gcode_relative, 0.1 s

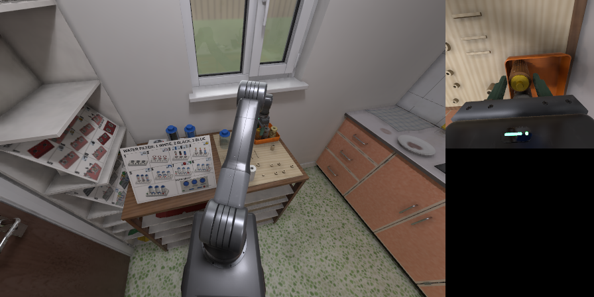R 733 -229 106, 0 0 -100, 97 26 0, 56. Base. Camera -86 1 777, 69 2 -72, 2 -100 0

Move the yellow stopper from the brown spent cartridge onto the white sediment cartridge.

G91 G1 X0.0 Y0.4 Z8.2
